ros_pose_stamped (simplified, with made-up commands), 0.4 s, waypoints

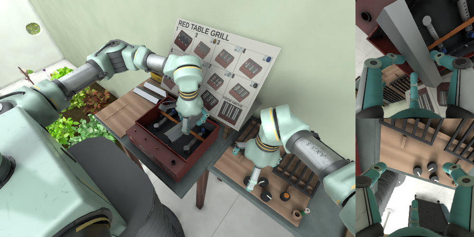R 479 -272 101, 0 0 -100, -18 -98 0, 127, tips 0 -72 146, 62 36 146, -62 36 147. L 464 -16 140, -1 -3 -100, 13 99 -3, 54, tips 0 44 146, 26 -17 140, -26 -17 140. Base. Camera 147 -286 676, 44 47 -77, 67 -74 -7
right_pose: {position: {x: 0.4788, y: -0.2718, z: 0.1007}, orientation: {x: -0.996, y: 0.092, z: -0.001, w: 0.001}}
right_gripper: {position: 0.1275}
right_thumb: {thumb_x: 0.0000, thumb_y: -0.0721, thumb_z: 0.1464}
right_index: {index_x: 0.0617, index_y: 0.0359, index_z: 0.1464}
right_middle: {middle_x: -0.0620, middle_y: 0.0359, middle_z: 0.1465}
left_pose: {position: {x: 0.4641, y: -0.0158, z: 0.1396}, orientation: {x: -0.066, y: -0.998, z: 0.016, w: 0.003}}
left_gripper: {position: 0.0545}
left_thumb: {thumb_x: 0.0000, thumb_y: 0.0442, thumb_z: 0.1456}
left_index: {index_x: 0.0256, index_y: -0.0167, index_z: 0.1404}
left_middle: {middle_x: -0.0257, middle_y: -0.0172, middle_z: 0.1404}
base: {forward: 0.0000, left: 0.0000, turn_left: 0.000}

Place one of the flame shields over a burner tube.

right_pose: {position: {x: 0.4787, y: -0.2714, z: 0.1008}, orientation: {x: -0.996, y: 0.092, z: -0.001, w: 0.000}}
right_gripper: {position: 0.1277}
right_thumb: {thumb_x: 0.0000, thumb_y: -0.0716, thumb_z: 0.1462}
right_index: {index_x: 0.0621, index_y: 0.0360, index_z: 0.1463}
right_middle: {middle_x: -0.0624, middle_y: 0.0361, middle_z: 0.1464}
left_pose: {position: {x: 0.4650, y: -0.0444, z: 0.1127}, orientation: {x: -0.001, y: -1.000, z: 0.019, w: 0.005}}
left_gripper: {position: 0.0398}
left_thumb: {thumb_x: 0.0000, thumb_y: 0.0272, thumb_z: 0.1417}
left_index: {index_x: 0.0247, index_y: -0.0061, index_z: 0.1382}
left_middle: {middle_x: -0.0237, middle_y: -0.0055, middle_z: 0.1374}
